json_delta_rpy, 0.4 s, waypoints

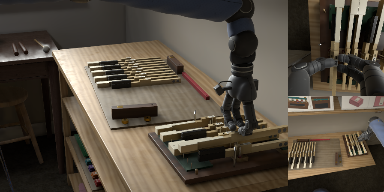R 845 -789 98, 2 -2 -100, 2 100 -2, 6, tips 0 -15 159, 15 13 160, -15 13 160. Base. Camera 174 -1884 714, 30 88 -37, 94 -33 -1

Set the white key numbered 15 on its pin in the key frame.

{"arm": {"position": {"x": -0.5, "y": -0.2, "z": -5.8}, "rotation": {"roll": 0.0, "pitch": -0.1, "yaw": 0.0}, "grip": 0.00, "thumb": {"thumb_x": 0.0, "thumb_y": 7.5, "thumb_z": -4.4}, "index": {"index_x": 0.0, "index_y": -6.0, "index_z": -3.0}, "middle": {"middle_x": 0.0, "middle_y": -6.0, "middle_z": -3.1}}}
